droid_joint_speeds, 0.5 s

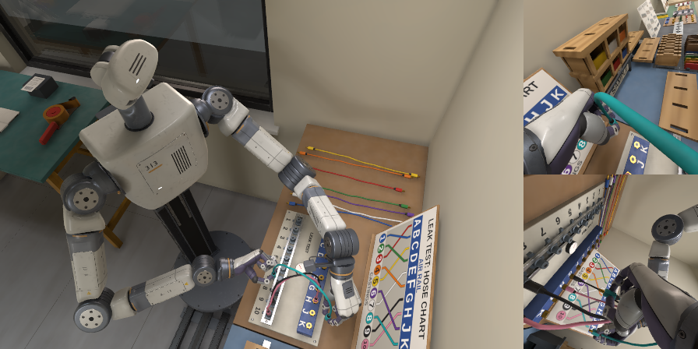R joints 29 33 -66 114 6 -21 -46, 497 49 163, 92 29 -28, -30 95 0, 1, tips 18 36 106, 19 57 108, 6 45 63, -10 43 55, -22 42 51. L joints 51 16 -34 73 50 -70 18, 686 64 204, -11 -36 -93, -95 30 0, 2, tips 16 -35 124, 16 -61 125, 7 -44 65, -10 -42 58, -22 -41 53. Torso joints 848. Base. Camera 791 -172 1203, -47 35 -81, 68 73 -8

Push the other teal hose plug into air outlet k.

[-0.51, -0.29, 0.33, -0.19, -0.52, -0.01, 0.03, 1.00, 0.000, 0.000, 0.000, 0.000, 0.000, 0.000, 0.000, 0.000, 0.000, 0.000, 0.000, 0.000, 0.000, 0.000, 0.000, 0.16, -0.15, -0.01, -0.63, 0.54, -0.10, -1.13, 1.00, -0.002, -0.003, -0.001, 0.001, 0.003, 0.000, 0.000, 0.000, 0.000, 0.000, 0.000, 0.000, 0.000, 0.000, 0.000, 0.000, 0.000, 0.000, 0.000]
